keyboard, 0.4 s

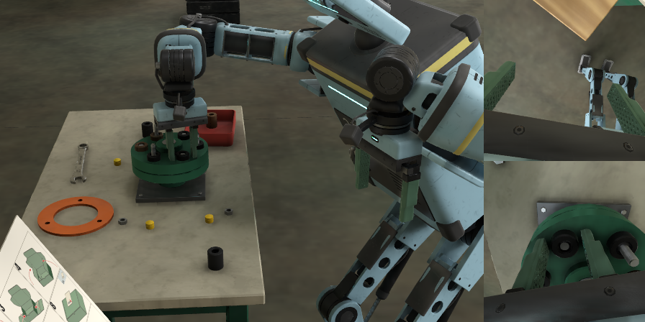R -146 704 1484, 0 100 1, -95 0 -30, 40. L 216 567 1021, 0 100 0, -43 0 90, 110. Base. Camera 817, -1 44 90, 100 2 0

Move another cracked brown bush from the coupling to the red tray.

R> a27 r50 w14 q9 z4
